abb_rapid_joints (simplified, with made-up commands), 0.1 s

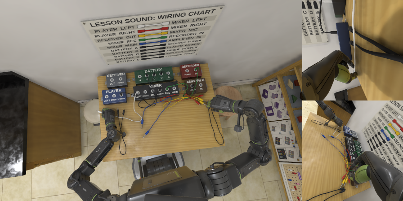R joints -1 63 32 121 97 -95 -23, 339 -361 1077, 0 2 -100, 66 75 2, 5, tips 15 32 124, 16 61 125, 7 44 74, -10 40 66, -22 39 60. L joints 27 44 -61 104 -18 -63 22, 520 265 831, 46 64 -61, -82 56 -3, 6, tips 14 -32 124, 15 -61 125, 6 -44 74, -10 -40 66, -22 -39 59. Torso joints 467. Base. Camera 283 -8 1965, 21 -5 -98, -26 -96 0
T_ROB_R: MoveAbsJ [-0.8,62.8,32.1,120.6,97.1,-94.9,-23.1], v10, fine, tool0;
T_ROB_R: g_MoveTo 5.2;
T_ROB_R: Set_thumb [15.0,32.3,124.1];
T_ROB_R: Set_index [15.7,61.3,125.5];
T_ROB_R: Set_middle [6.5,43.8,74.1];
T_ROB_R: Set_ring [-9.7,39.8,66.1];
T_ROB_R: Set_little [-21.6,38.9,59.7];
T_ROB_L: MoveAbsJ [27.5,43.7,-60.9,104.1,-17.9,-62.6,21.5], v10, fine, tool0;
T_ROB_L: g_MoveTo 5.5;
T_ROB_L: Set_thumb [13.6,-32.0,124.1];
T_ROB_L: Set_index [15.4,-61.5,125.3];
T_ROB_L: Set_middle [6.4,-43.6,74.4];
T_ROB_L: Set_ring [-9.8,-40.5,66.2];
T_ROB_L: Set_little [-21.6,-39.3,59.4];
Set_torso [467.1];
Set_base [0.0,0.0,0.0];

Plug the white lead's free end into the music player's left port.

T_ROB_R: MoveAbsJ [-0.8,62.9,32.0,120.6,97.1,-94.8,-23.0], v10, fine, tool0;
T_ROB_R: g_MoveTo 5.6;
T_ROB_R: Set_thumb [15.6,31.6,124.4];
T_ROB_R: Set_index [15.6,61.6,125.5];
T_ROB_R: Set_ring [-9.8,39.8,66.1];
T_ROB_R: Set_little [-21.4,38.9,59.8];
T_ROB_L: MoveAbsJ [27.4,43.7,-61.0,103.8,-17.6,-62.3,21.6], v30, fine, tool0;
T_ROB_L: g_MoveTo 0.0;
T_ROB_L: Set_thumb [15.6,-36.9,124.2];
T_ROB_L: Set_index [15.4,-57.4,125.3];
T_ROB_L: Set_middle [6.3,-43.5,74.8];
T_ROB_L: Set_ring [-9.9,-40.3,66.6];
T_ROB_L: Set_little [-21.4,-39.1,59.8];
Set_base [0.0,-0.1,0.0];
